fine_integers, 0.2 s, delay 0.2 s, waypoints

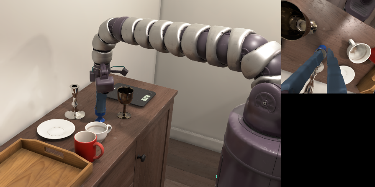R 702 -259 873, -1 1 -100, -57 82 1, 19. Camera 18 954 1657, 35 -82 -45, -91 -42 6
70157,-25909,87269,9395,-29943,-139,1899

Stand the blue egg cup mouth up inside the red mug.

70147,-25937,85469,9348,-30006,-41,1899
